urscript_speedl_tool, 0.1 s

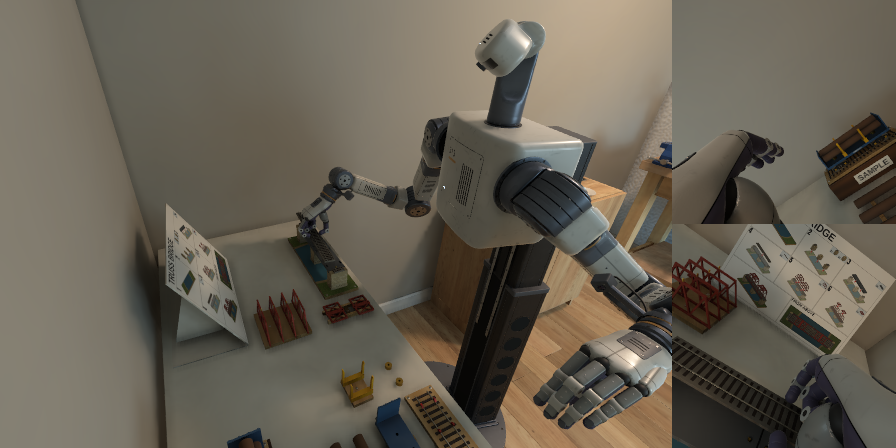R -70 662 1036, -1 99 -12, -91 -6 -42, 19, tips 18 23 107, 17 69 108, 6 45 63, -10 43 57, -22 42 51. L 312 450 290, -52 82 -24, 74 58 34, 96, tips 15 12 123, 21 -106 124, 4 -106 125, -13 -107 122, -28 -104 102. Base. Camera 778, 0 51 86, 100 -1 0

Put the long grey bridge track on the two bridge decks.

speedl(in_tool([0.008, -0.045, 0.060, 0.13, 0.14, 0.03]), a=5) # right
rq_move(245) # right
set_thumb([0.000, 0.000, 0.000]) # right
set_index([0.000, 0.000, 0.000]) # right
set_middle([0.000, 0.000, 0.000]) # right
set_ring([0.000, 0.000, 0.000]) # right
set_little([0.000, 0.000, 0.000]) # right
speedl(in_tool([0.000, 0.000, 0.000, 0.00, 0.00, 0.00]), a=5) # left
rq_move(0) # left
set_thumb([0.000, 0.000, 0.000]) # left
set_index([0.000, 0.000, 0.000]) # left
set_middle([0.000, 0.000, 0.000]) # left
set_ring([0.000, 0.000, 0.000]) # left
set_little([0.000, 0.000, 0.000]) # left
set_base([0.000, 0.000, 0.00])
